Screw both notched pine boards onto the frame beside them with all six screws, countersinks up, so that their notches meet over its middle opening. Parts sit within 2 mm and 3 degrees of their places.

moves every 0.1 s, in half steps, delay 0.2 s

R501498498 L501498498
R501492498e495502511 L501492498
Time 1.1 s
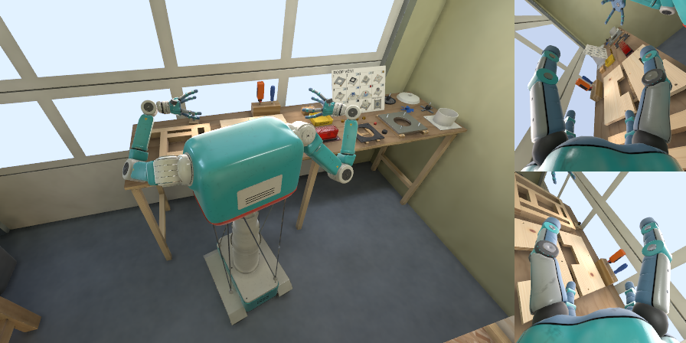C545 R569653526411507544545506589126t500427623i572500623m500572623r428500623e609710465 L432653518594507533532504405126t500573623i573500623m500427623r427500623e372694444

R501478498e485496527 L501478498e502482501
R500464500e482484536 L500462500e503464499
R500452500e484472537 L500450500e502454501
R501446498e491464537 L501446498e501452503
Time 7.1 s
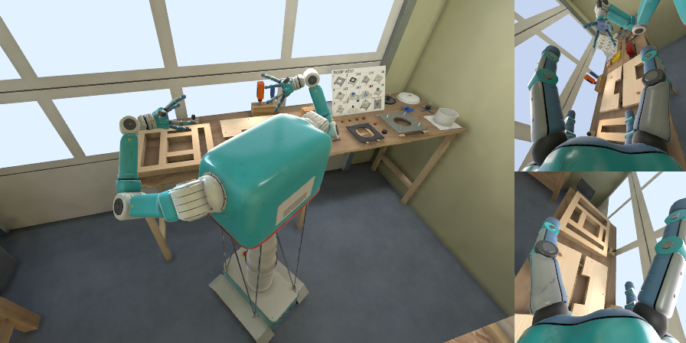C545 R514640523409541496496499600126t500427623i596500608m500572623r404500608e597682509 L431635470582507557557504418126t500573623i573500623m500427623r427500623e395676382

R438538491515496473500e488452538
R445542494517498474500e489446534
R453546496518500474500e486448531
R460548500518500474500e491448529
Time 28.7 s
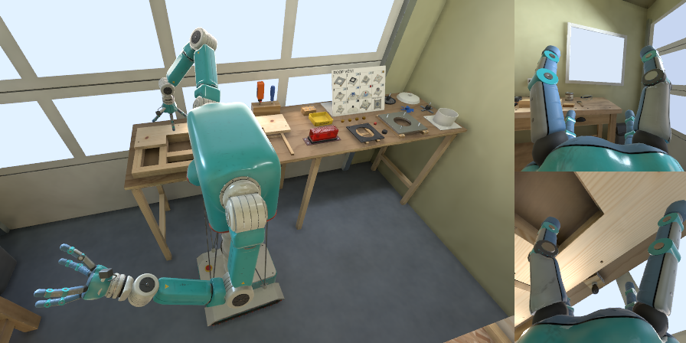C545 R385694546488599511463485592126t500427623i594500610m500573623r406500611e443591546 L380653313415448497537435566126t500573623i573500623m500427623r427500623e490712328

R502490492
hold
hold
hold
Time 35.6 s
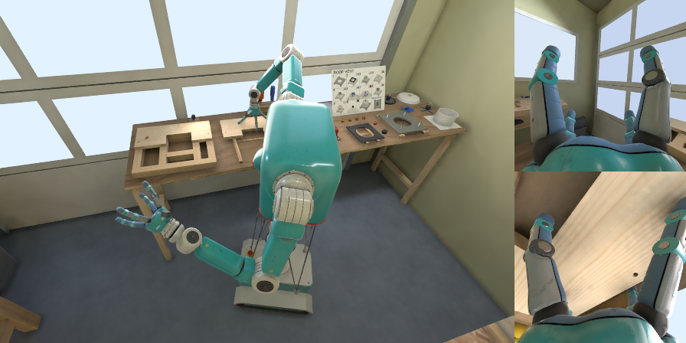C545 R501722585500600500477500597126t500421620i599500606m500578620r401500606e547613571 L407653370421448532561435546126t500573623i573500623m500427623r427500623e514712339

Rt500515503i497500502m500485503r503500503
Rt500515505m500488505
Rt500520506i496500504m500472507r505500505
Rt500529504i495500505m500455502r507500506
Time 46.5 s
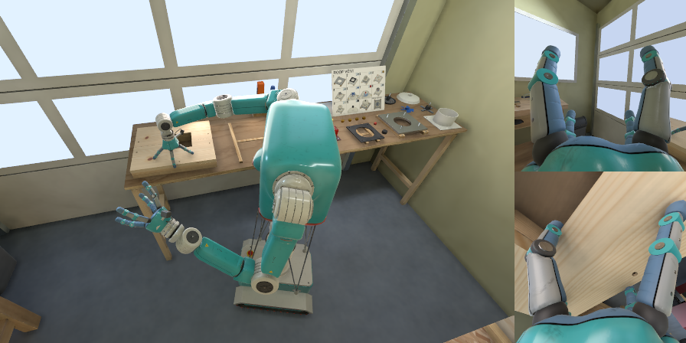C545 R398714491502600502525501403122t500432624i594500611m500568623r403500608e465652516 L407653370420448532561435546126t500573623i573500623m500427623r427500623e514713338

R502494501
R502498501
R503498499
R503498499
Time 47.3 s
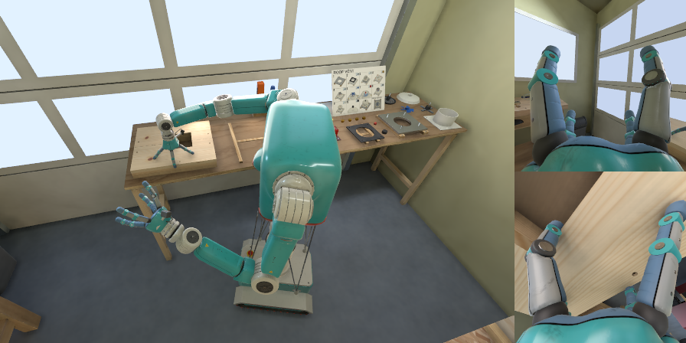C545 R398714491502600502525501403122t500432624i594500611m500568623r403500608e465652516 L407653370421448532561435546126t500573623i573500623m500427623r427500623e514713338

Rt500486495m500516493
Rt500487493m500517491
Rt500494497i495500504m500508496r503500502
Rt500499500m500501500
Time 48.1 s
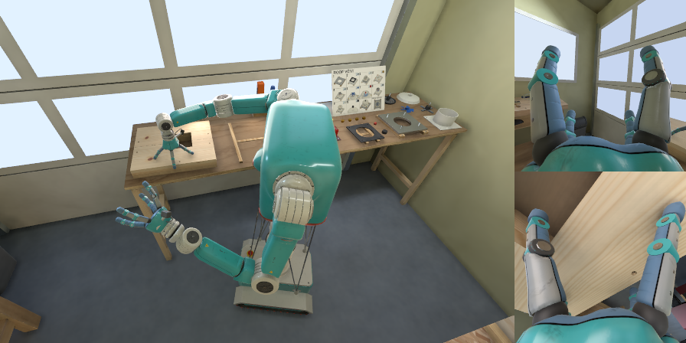C545 R398714491501600502525502403126t500416618i592500612m500583617r405500609e465652516 L407653370421448531561435546126t500573623i573500623m500427623r427500623e514713338

R501492503t500498499i501500499m500502498r501500500
R503478505t500498499
R508462509501500503500r500500499
R520450525501500509500t500504502i503500497m500497502r498500499
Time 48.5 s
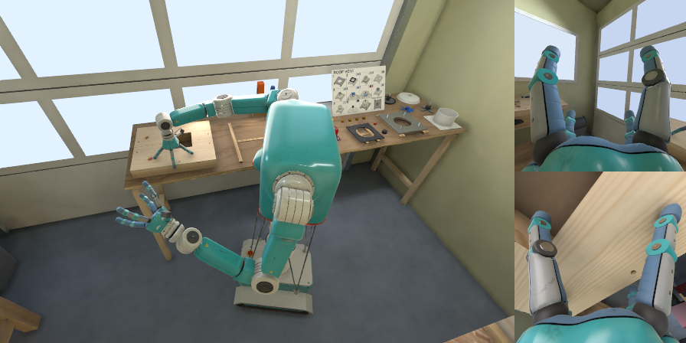C545 R398713491502600502525501403126t500418619i591500613m500582619r405500610e465652516 L407653370421448531561435546126t500573623i573500623m500427623r427500623e514713338

R532446545502500513500t500507504i503500497m500494504r499500500
R547444565502500515500t500508504i503500497m500492505
R555444573503500518500t500506503i503500498r501500500
R558444577502500520500t500504501m500495502r500500499
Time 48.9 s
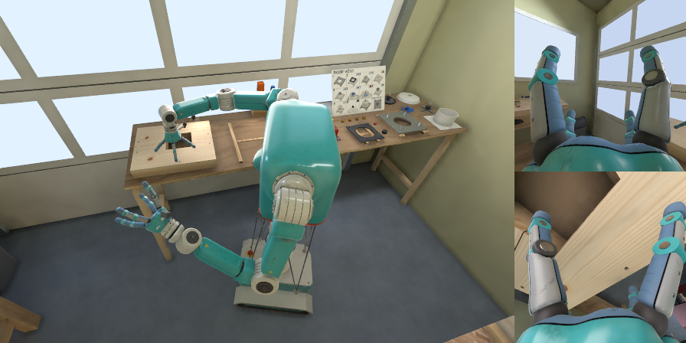C545 R402704497496600503524504403126t500420620i593500611m500580619r404500608e469648529 L407653370421448532561435546126t500573623i573500623m500427623r427500623e514713338

R560444577502500520500t500503501r499500499
R558444577504500520500m500498501
R558448577507500519500r500500501
R563458580511500518500r500500501
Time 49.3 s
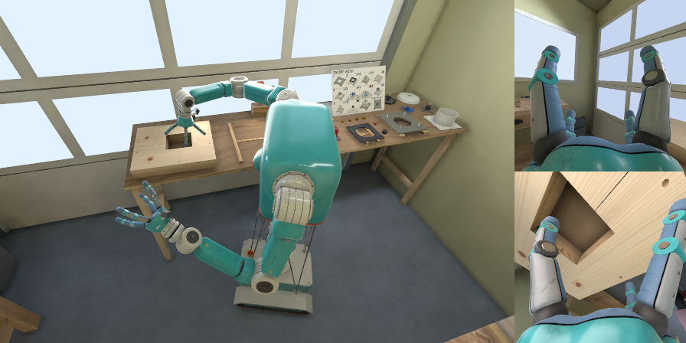C545 R413692514481598505523509403126t500427623i596500608m500573623r405500609e484643552 L407653370421448532561435546126t500573623i573500623m500427623r427500623e514713338

R567468581515502519500
R569476580517502518500
R572482579520502517500r499500499
R571484581522502517500
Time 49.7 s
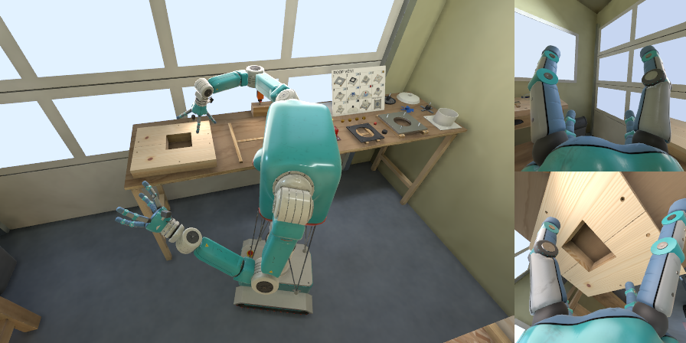C545 R426683532467594513520520404126t500427623i596500609m500573623r404500609e504635566 L407653370421448532561435546126t500573623i573500623m500427623r427500623e514713338

R571484581523504520500
R570486578523504520500
R565486573520502517500
R553488558517502514500
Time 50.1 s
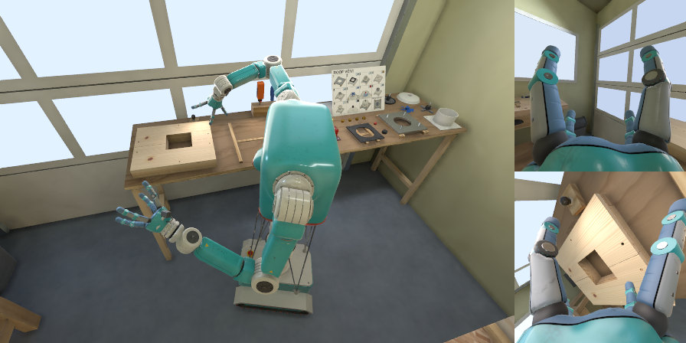C545 R441680550455585528514538409126t500427623i596500609m500573623r405500609e527625573 L407653370421448532561435546126t500573623i573500623m500427623r427500623e514713338

R537492543512502510500
R520496523
R506496508502500501500
hold
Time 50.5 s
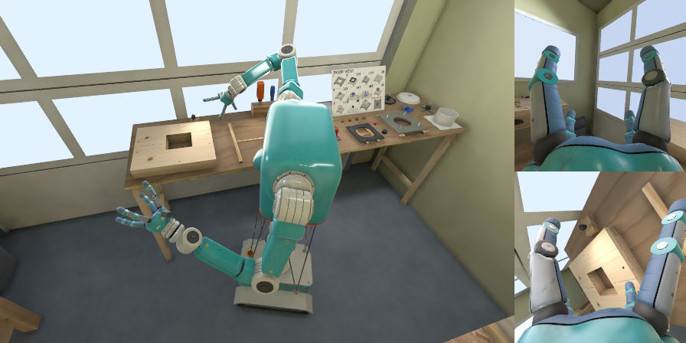C545 R453678563446575539508550414126t500427623i596500609m500573623r405500609e543612571 L408653370421448531561435546126t500573623i573500623m500427623r427500623e514713338

R500498500
Le501500509
R502490501e497492501 L502490501e503492511
R502476501e499480502 L502476501e503480511
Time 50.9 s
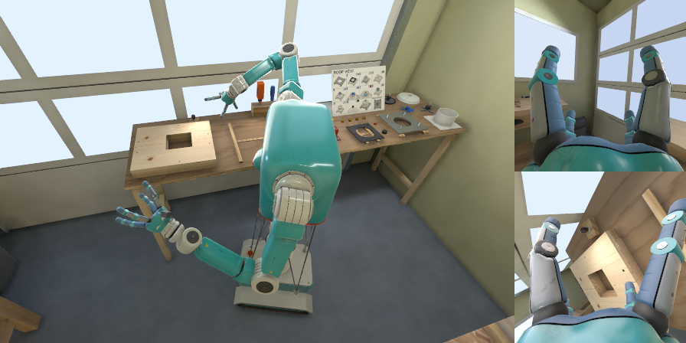C545 R453678564446574540508551414126t500427623i596500609m500573623r405500609e544611571 L407653370421448532561435546126t500573623i573500623m500427623r427500623e514713338

R501462498e500468500 L503462499e501468511
R501452498e500460500 L501450498e496458492
R502446501e503454499 L500444500e492450472
R502450501e501458498 L502450501e498454487
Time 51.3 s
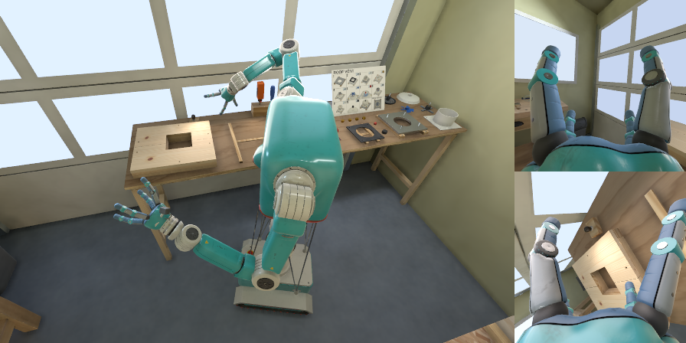C545 R453672564446574540508551414126t500427623i596500609m500573623r405500609e544607571 L408648370420448531561435546126t500573623i573500623m500427623r427500623e514708340

R500454500e500458500 L502454501e499456496
R500458500e497460501 L502456501e502460507
R502456501e500460500 L500454500e500460506
R501456498e500462500 L500458500e501462509
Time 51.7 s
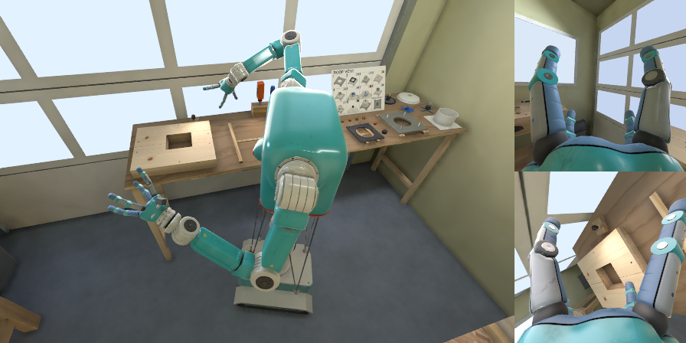C545 R453661564446574540507551414126t500427623i596500609m500573623r405500609e545597571 L408637370421448532561435546126t500573623i573500623m500427623r427500623e513698336

R501458498e498462499 L502460501e503464509
R500460500e498462499 L502458501e503462509
R502460501e498462499 L502456501e503462511
R502464501e497466501 L502464501e506468529
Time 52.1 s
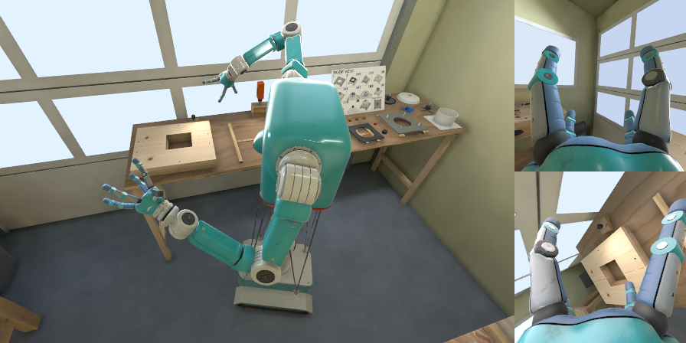C545 R453652564446574540508551414126t500427623i596500609m500573623r405500609e545589571 L407628370421448531561435546126t500573623i573500623m500427623r427500623e513689337

R500476500e497476503 L501476498e508476540
hold
hold
hold
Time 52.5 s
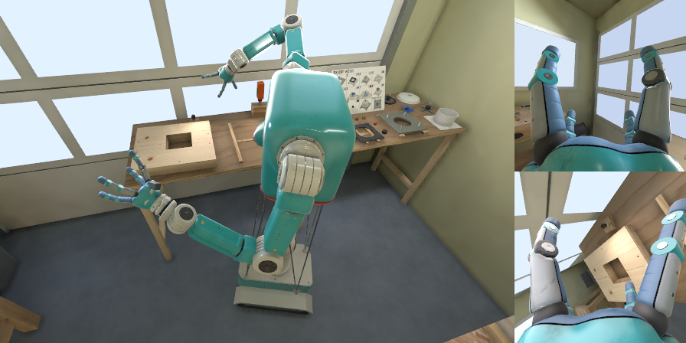C545 R453647564446574540507551414126t500427623i596500609m500573623r405500609e544581571 L407622370421448532561435546126t500573623i573500623m500427623r427500623e514682343

L502496501
hold
Rr499500499
Ri495500504r504500503
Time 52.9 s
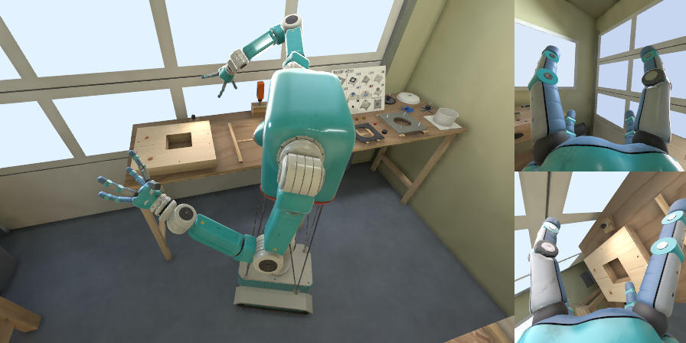C545 R453647564446574540507551414126t500427623i596500609m500573623r405500609e544581571 L407622370421448532561435546126t500573623i573500623m500427623r427500623e514682343

Ri487500509r512500508
Ri480500513r519500512
Ri481500511r517500509
Rr511500505
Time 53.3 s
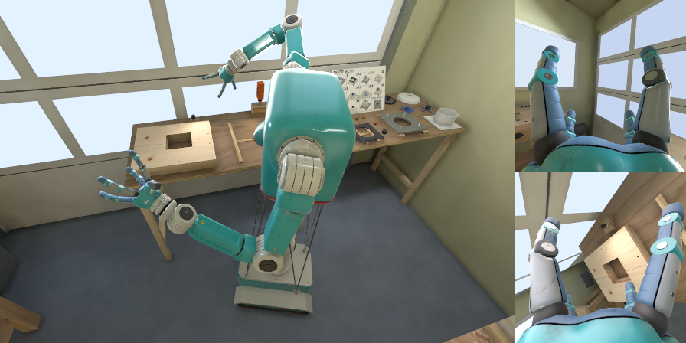C545 R453647564446574540507551414126t500427623i589500614m500573623r413500616e544581571 L407622370421448532561435546126t500573623i573500623m500427623r427500623e514682343

Rr504500501
Rr499500498
Rr497500497
R506498506499500497500t500507500i493500500m500493500r503500497
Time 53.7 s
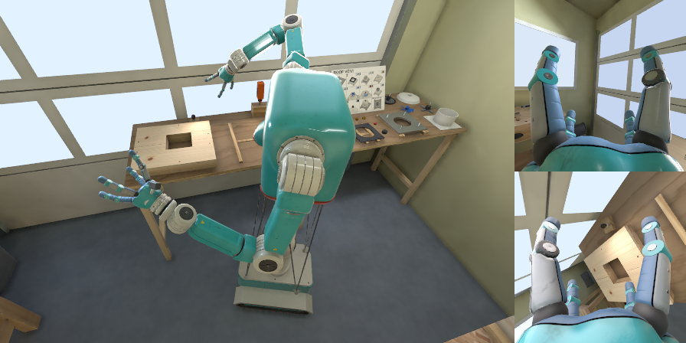C545 R453647564446574540507551414126t500427623i574500623m500573623r431500626e544581571 L407622370421448532561435546126t500573623i573500623m500427623r427500623e514682343

R521500521498502493500t500512500i487500500m500488500r509500497
R536506538496502486500t500512500m500489500
R553510558492502479500t500509500i489500500m500490500r508500499
R567512575489504474500t500506500i489500500m500489500r511500500
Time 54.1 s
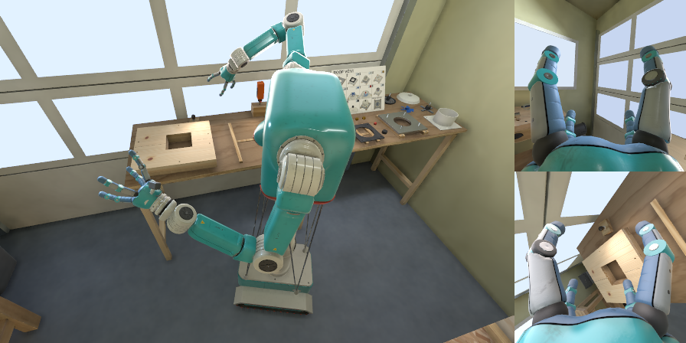C545 R456647567449577539509550414114t500436624i564500624m500564624r437500624e545579570 L407622370421448532561435546126t500573623i573500623m500427623r427500623e514682343

R571512583490504472500t500505500i489500500m500489500r512500500
R573514583490504472500t500505500i489500500m500489500r511500500
R572514585488504471500t500506500i489500500m500489500r511500500
R573516583487504473500t500507500i489500500m500489500r510500500
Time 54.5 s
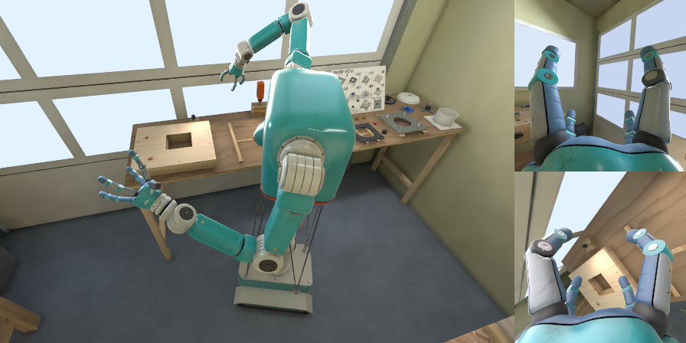C545 R471651583467588534516541410094t500444624i552500623m500552624r448500623e551568565 L408622370421448532561435546126t500573623i573500623m500427623r427500623e514682343

R575516582484502476500t500508500i495500500m500496500r505500500
R577516582481500481500t500508500i495500500m500495500r505500500
R577516582480500483500t500509500
R578516581478500485500t500503499i489500498m500489498r511500498
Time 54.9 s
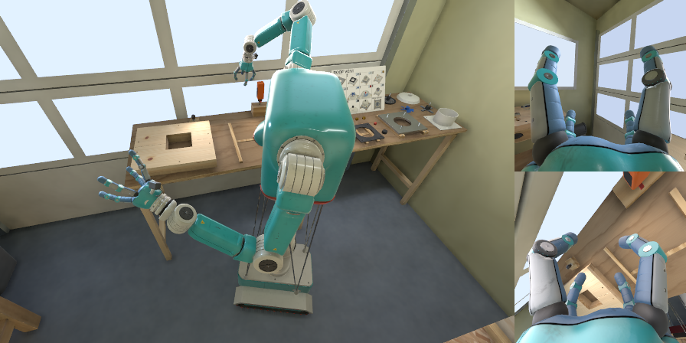C545 R487655601485596524520527406076t500452624i542500623m500543624r458500623e553566564 L407622370421448532561435546126t500573623i573500623m500427623r427500623e514682343

R574518577478500485500t500501500i499500500m500498500r501500500
R568518571481500488500t500502500
R556522557485500489500
R538522539490500493500i502500500m500502500r498500500
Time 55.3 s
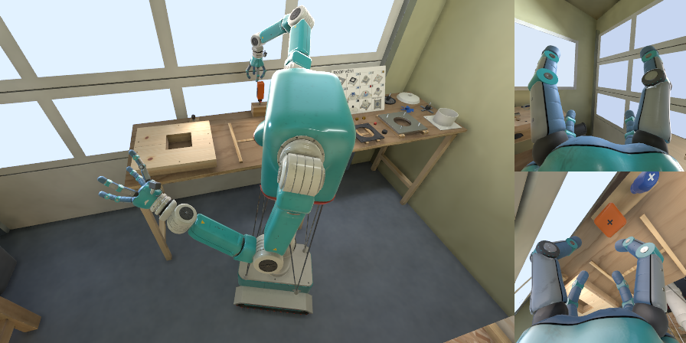C545 R504660618496600507522508403065t500457623i536500623m500537623r463500623e552572567 L408622370421448532561435546126t500573623i573500623m500427623r427500623e514682343

R521520521495500496500
R508514509
hold
hold
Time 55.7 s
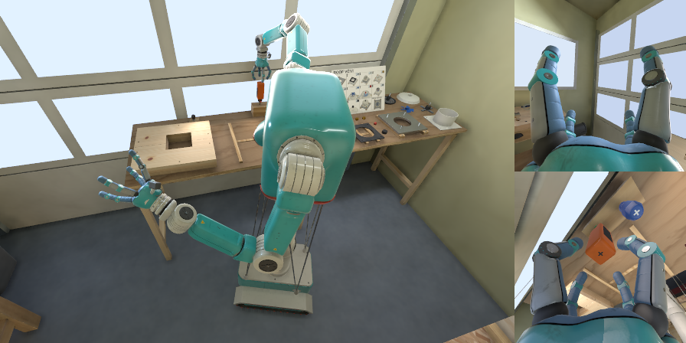C545 R511665625500600499522500402065t500460623i539500623m500539623r460500623e549580571 L407622370421448532561435546126t500573623i573500623m500427623r427500623e514682343

hold
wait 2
R500500500
hold
R500498500
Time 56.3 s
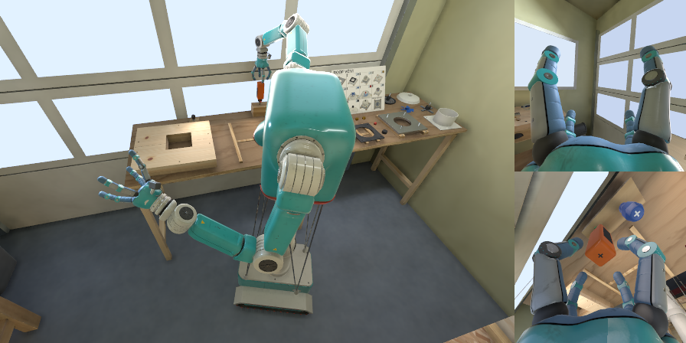C545 R511665625500600500522500402065t500460623i539500623m500539623r460500623e548581571 L407622370421448532561435546126t500573623i573500623m500427623r427500623e514682343

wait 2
R499506497t500503500i497500500m500497500r502500500
R495518496t500505500i495500500m500495500r505500500
R495534496t500505500
R498546499t500505499i494500499m500494499r506500499
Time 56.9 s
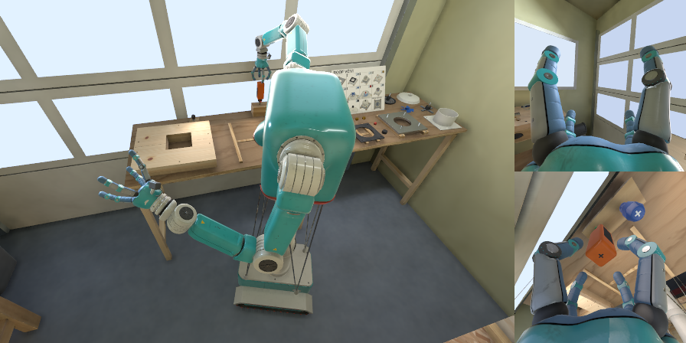C545 R510666625500600500522500402065t500460623i539500623m500539623r460500623e548581571 L408622370421448532561435546126t500573623i573500623m500427623r427500623e514682343

R500556500t500512496i483500495m500483495r517500495
R500560500t500501500i499500500m500499500r501500500
R503556499m500503501
R503550499i508500502m500508502
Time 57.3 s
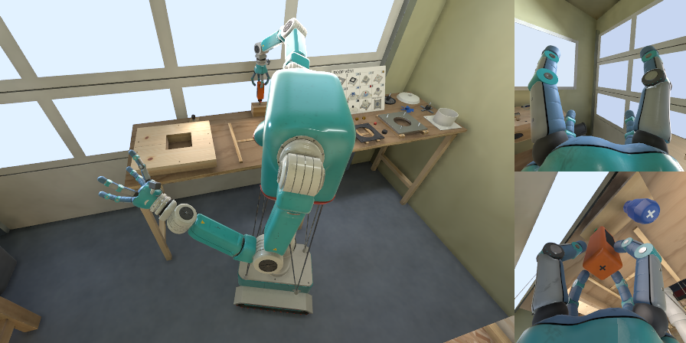C545 R510676625500600500522500402050t500468622i531500622m500531622r468500622e546586573 L407622370421448532561435546126t500573623i573500623m500427623r427500623e514682343

R500536500
R500522500t500499500i502500500m500502500
R502510501
R502504501
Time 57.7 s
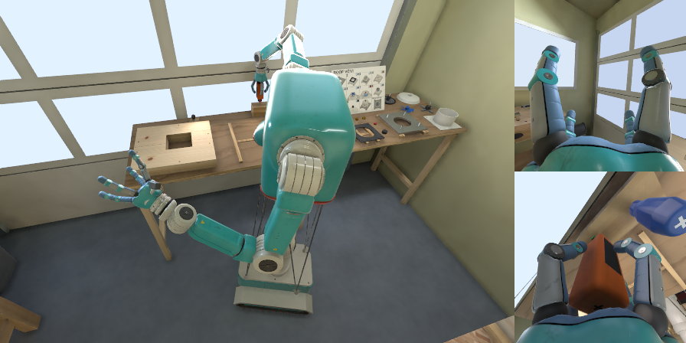C545 R510687624500600500522500402053t500466623i534500623m500534623r467500623e544593574 L407622370421448532561435546126t500573623i573500623m500427623r427500623e514682343

hold
R500500500
hold
hold
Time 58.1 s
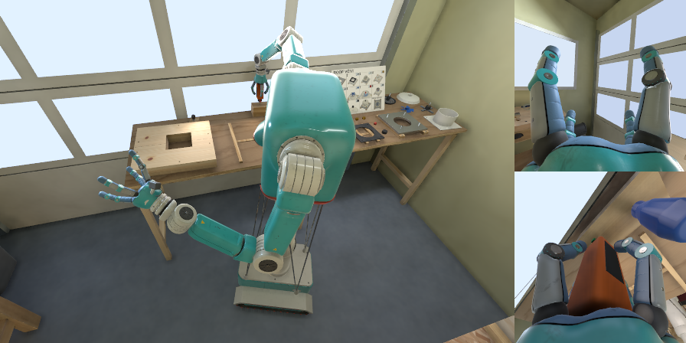C545 R510689624500600500522500402055t500466623i534500623m500534623r466500623e544595574 L407622370421448532561435546126t500573623i573500623m500427623r427500623e514682343

hold
Rt500508500i492500500m500492500r508500500
Rt500512500i488500500m500488500r512500500
Rt500512500m500488500r512500500
Rt500505498i494500498m500493498r507500498
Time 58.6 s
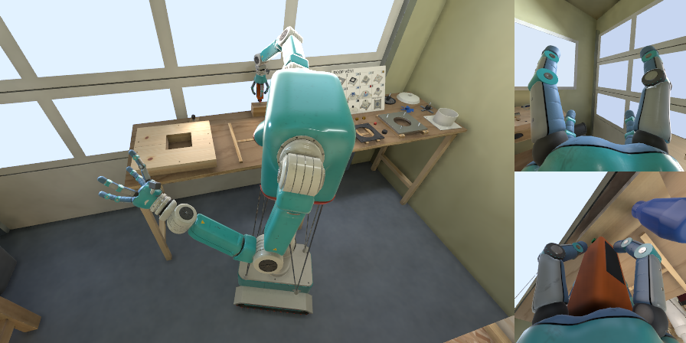C545 R510689625500600500522500402049t500469623i532500623m500532623r469500623e543595574 L407622370421448532561435546126t500573623i573500623m500427623r427500623e514682343

Rt500516491i476500488m500477488r522500488
Rt500526483i463500475m500463475r536500475
Rt500522488i469500482m500469482r529500483
Rt500524487i466500479m500466479r532500480
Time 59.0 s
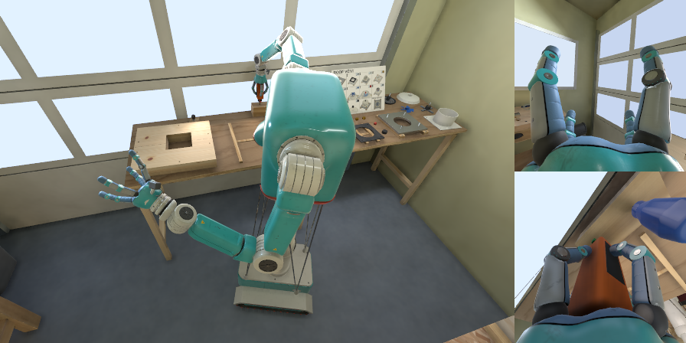C545 R510689625500600500522500402036t500475622i526500622m500525622r476500622e543595574 L407622370421448532561435546126t500573623i573500623m500427623r427500623e514682343

Rt500527484i462500474m500463474r536500475
Rt500530481i459500470m500459470r539500471
Rt500531479i458500467m500458467r541500468
hold
hold
R501494498
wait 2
R501482498
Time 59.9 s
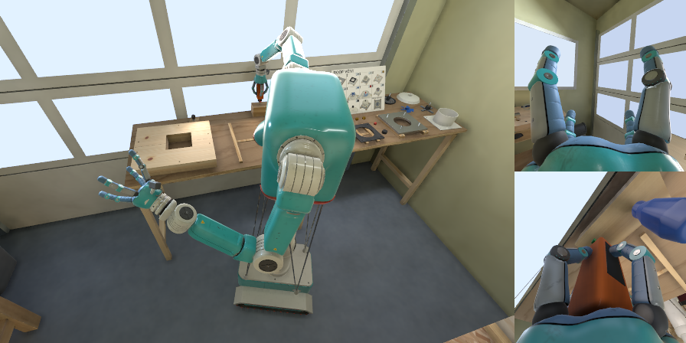C545 R510689624500600500522500402035t500476622i525500622m500525622r477500622e543595574 L407622370421448532561435546126t500573623i573500623m500427623r427500623e514682343

R501468498
R501448498
R502430501
R502426501
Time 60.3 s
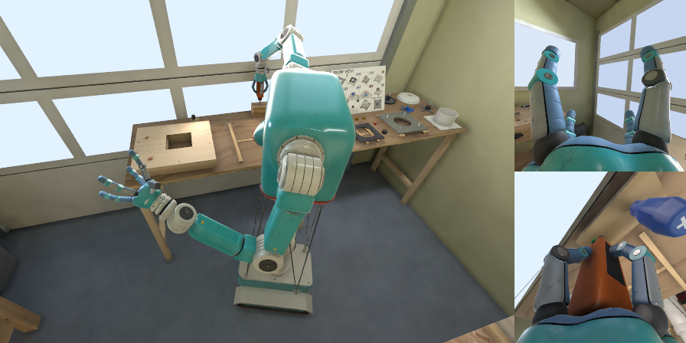C545 R510686624500600500522500402035t500476622i525500622m500525622r477500622e544593574 L407622370421448532561435546126t500573623i573500623m500427623r427500623e514682343

R501434498
R501460498
hold
hold
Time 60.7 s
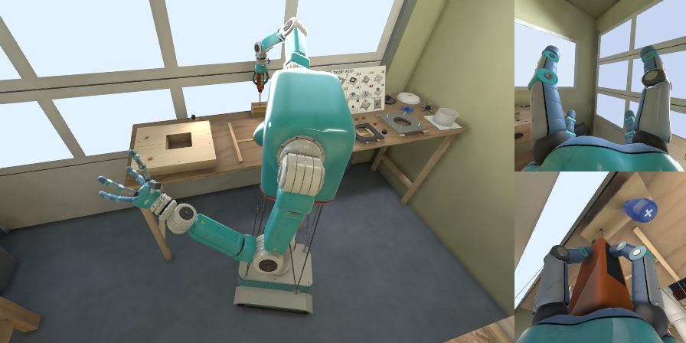C545 R510672624500600500522500402035t500476622i525500622m500525622r477500622e547584572 L407622370421448532561435546126t500573623i573500623m500427623r427500623e514682343

hold
hold
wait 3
R501498498
hold
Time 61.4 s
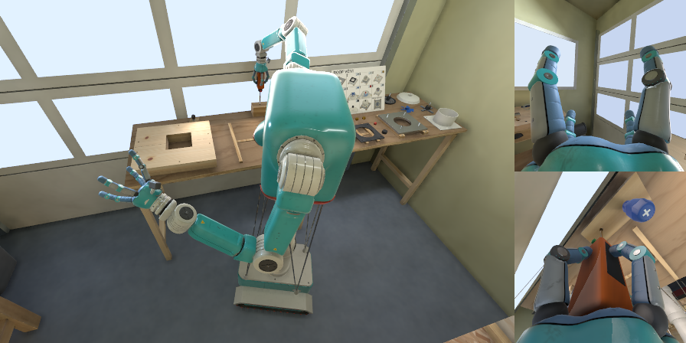C545 R510672624500600500522500402035t500476622i525500622m500525622r477500622e547584572 L407622370421448532561435546126t500573623i573500623m500427623r427500623e514682343

hold
R502494501
R505490497
R509484490500502500500
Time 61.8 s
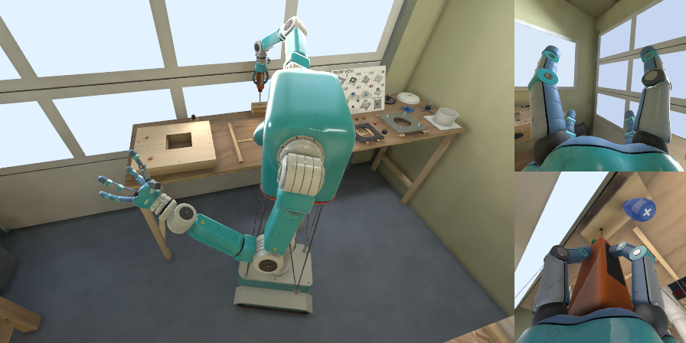C545 R510672624500600500522500402035t500476622i525500622m500525622r477500622e547584572 L407622370421448532561435546126t500573623i573500623m500427623r427500623e514682343

R520480477499504502500
R533482460499504502500
R539488456499504502500
R533492460500506500500
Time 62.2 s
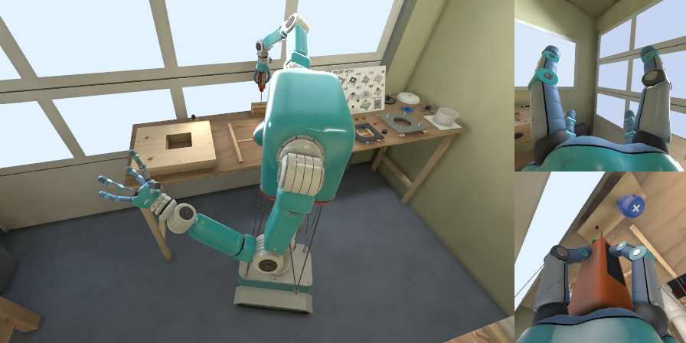C545 R513670621499600500520500402035t500476622i525500622m500525622r477500622e549580571 L407622370421448532561435546126t500573623i573500623m500427623r427500623e514682343

R520494475
R507496490
hold
hold
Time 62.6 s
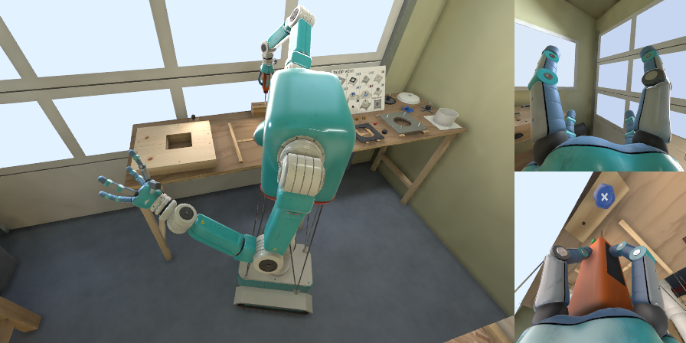C545 R519669614499600500517500401035t500477622i525500622m500525622r477500622e552571566 L408622370421448531561435546126t500573623i573500623m500427623r427500623e514682343

Rt500530481m501458467r540500469
Rm501458467 B496500498
Rm501458467 B484500491
Rm501458467 B470501481
Rm501458467 B458501474
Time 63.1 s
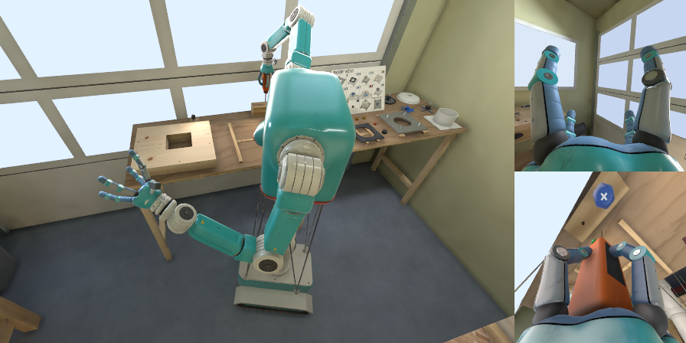C545 R519669614499600500517500401035t500476622i525500622m500525622r477500622e553571566 L408623370420448532561435546126t500573623i573500623m500427623r427500623e515682343

R515494498m501458467 B449500471
R505494497499500502500m501458467 B447499467
Rm501458467 L499498502 B452499465
R497496501m501458467 L495500503 B462499468
